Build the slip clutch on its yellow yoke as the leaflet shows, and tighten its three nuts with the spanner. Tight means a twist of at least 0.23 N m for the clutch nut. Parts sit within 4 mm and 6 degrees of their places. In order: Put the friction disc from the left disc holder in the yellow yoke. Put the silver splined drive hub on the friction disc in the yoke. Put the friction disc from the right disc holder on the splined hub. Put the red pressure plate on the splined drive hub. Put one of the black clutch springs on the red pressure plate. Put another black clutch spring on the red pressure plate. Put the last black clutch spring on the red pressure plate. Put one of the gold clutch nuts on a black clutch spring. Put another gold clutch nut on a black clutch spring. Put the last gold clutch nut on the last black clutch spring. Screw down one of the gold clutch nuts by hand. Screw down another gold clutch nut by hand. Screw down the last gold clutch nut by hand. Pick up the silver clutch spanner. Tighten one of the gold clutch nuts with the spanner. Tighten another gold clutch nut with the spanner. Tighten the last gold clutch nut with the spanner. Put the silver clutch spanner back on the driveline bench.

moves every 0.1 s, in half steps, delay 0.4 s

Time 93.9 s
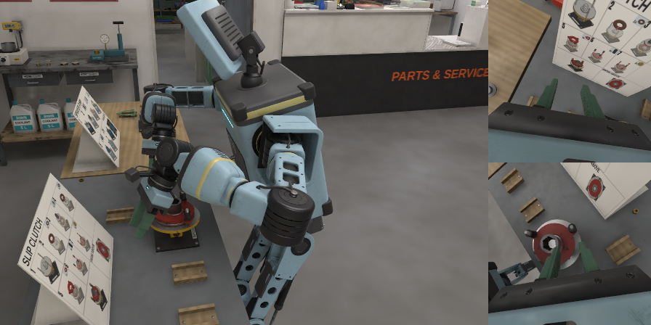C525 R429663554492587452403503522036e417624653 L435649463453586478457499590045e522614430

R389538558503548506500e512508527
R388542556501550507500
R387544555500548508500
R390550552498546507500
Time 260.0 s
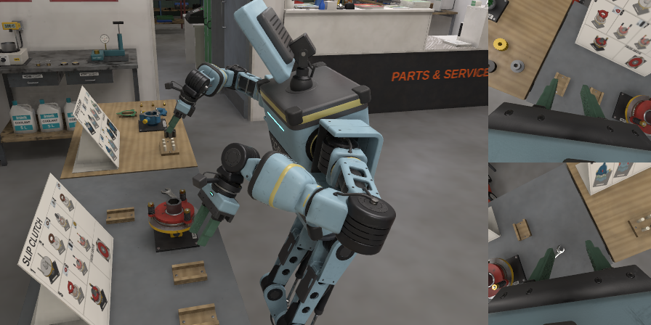C525 R430648633448585499498500600060e493616702 L473649457453586478457499590045e560614424

hold
hold
hold
hold
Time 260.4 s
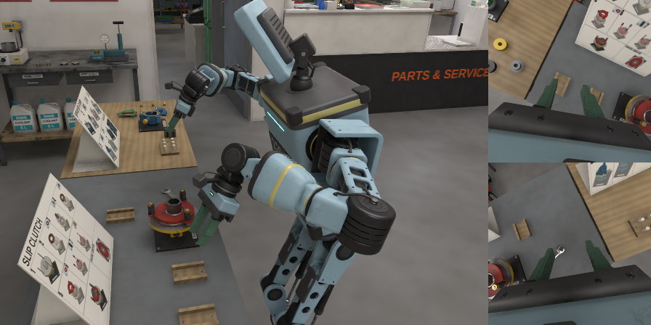C525 R430648633448585499498500600060e493616702 L473649457453586478457499590045e560614424

done
